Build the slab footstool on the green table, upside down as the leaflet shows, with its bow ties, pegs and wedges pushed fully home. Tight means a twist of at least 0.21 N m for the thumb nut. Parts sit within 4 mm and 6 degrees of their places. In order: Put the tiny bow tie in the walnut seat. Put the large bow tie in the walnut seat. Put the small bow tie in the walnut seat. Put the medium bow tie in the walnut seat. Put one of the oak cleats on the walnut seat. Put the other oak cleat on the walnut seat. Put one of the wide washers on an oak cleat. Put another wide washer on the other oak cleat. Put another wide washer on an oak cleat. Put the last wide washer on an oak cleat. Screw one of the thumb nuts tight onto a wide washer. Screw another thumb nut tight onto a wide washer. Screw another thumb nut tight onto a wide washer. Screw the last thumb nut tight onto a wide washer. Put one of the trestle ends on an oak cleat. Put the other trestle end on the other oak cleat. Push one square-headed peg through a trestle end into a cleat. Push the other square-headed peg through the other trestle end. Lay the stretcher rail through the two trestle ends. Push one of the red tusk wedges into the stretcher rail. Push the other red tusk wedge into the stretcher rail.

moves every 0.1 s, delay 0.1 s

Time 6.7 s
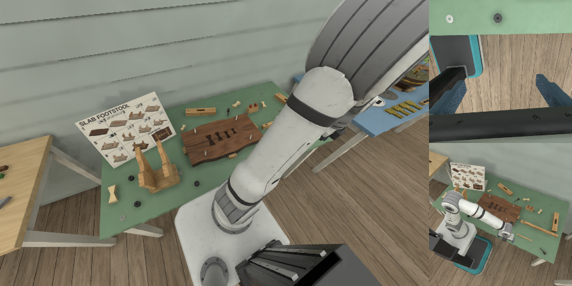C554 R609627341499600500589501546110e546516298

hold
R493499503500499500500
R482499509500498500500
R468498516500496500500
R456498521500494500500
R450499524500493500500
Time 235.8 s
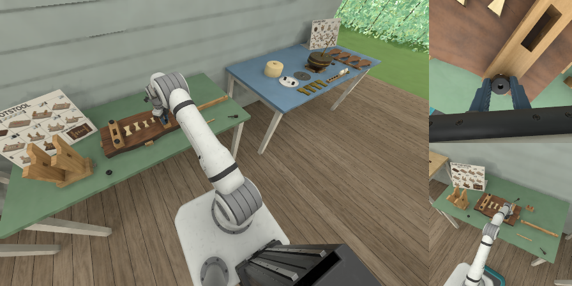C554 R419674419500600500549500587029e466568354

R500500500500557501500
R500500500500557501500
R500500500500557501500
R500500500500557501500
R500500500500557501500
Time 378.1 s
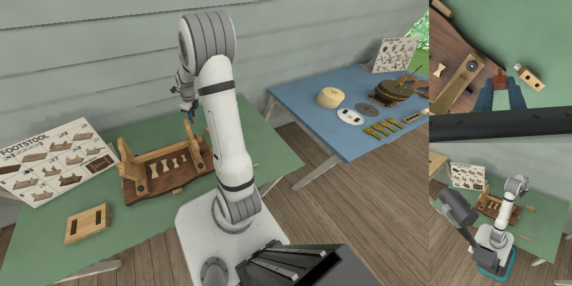C554 R464642396500600501547499588021e495526327

R458475469499532501500
R459476467499533501500
R459477466499534501500
R459478465500535501500
R460479464500535501500
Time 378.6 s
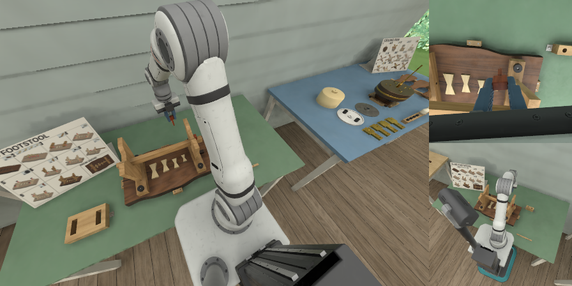C554 R442629378500600501589499545021e491521314

R460480462499535501500
R461481461499536501500
R461482461499537501500
R462483460500537501500
R462485458500537501500
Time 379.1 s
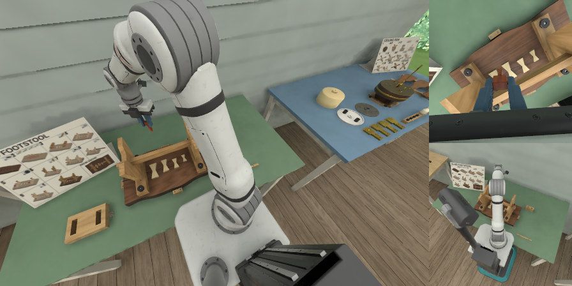C554 R421618358500600501598500480021e486519304

R462487457499536501500
R463490457499536501500
R463493457499535501500
R465500457500534501500
R472517464500529501500
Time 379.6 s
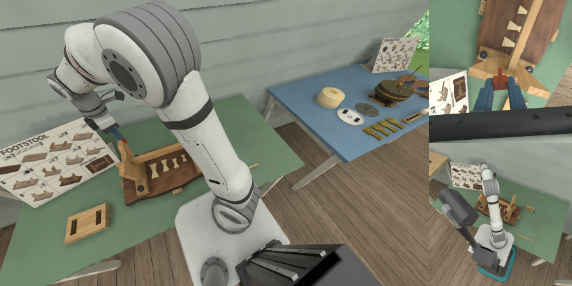C554 R401613335500600501565500424021e479521297

R481532474499523501500
R492536487499514500500
R500530497500506500500
R502517500
hold
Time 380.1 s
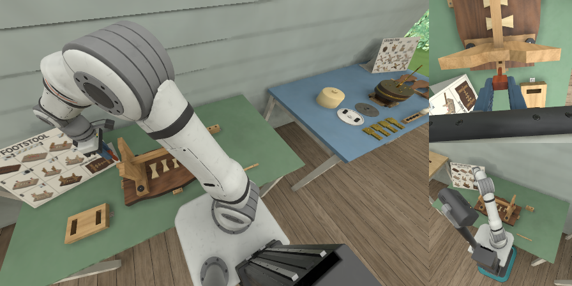C554 R395628325501600501540500408021e472524297

hold
hold
R505504502499500500500
R507508504
R505510503
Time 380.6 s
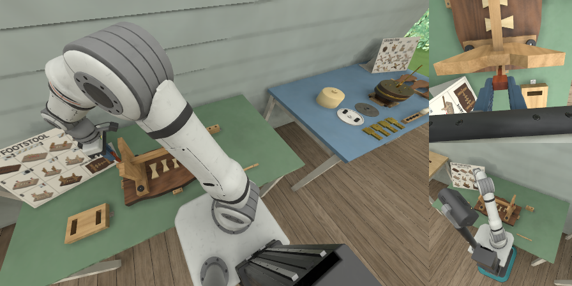C554 R396630326500600500540500408021e472524298

R502510501
R500512500
R500513500
R500517500
R500519500
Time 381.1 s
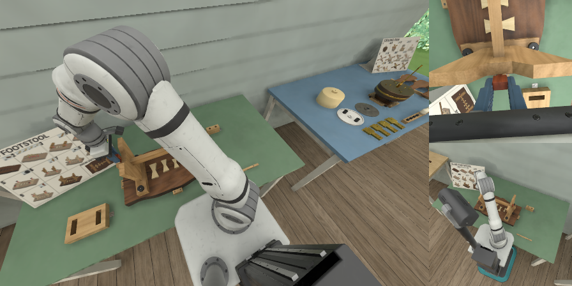C554 R397637326500600500540500408021e469526299

R499520500
R500518500
R500511500
R500503500
R500502500
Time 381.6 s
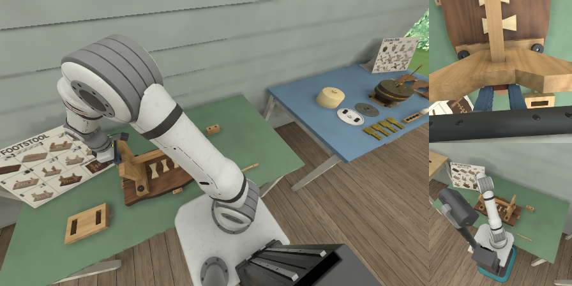C554 R396644326500600500540500408021e466528300

hold
hold
R500500500
R500499500500500500518
R500498500
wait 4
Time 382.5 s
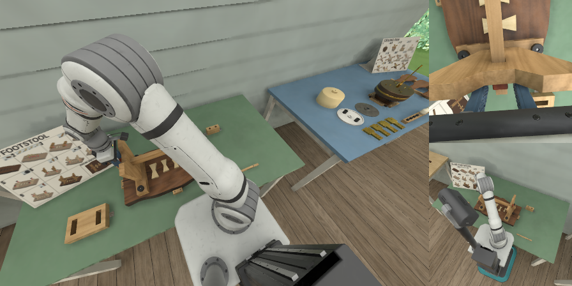C554 R397643326500600500540500408039e466528300

R500498500
R499490499
R498479498
R498468495
R499461492
